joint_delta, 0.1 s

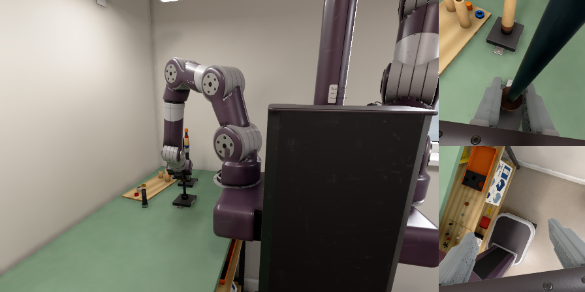R joints 27 -12 8 144 39 43 95, 286 -193 288, 24 36 -90, 51 -84 -20, 94. L joints 63 19 48 106 120 43 9, 349 462 121, 72 11 -69, 16 -99 1, 28. Torso joints 796. Base. Camera -539 104 504, 94 21 -25, 22 -98 0

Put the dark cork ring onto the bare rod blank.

L500565546436545525440491 B500500500
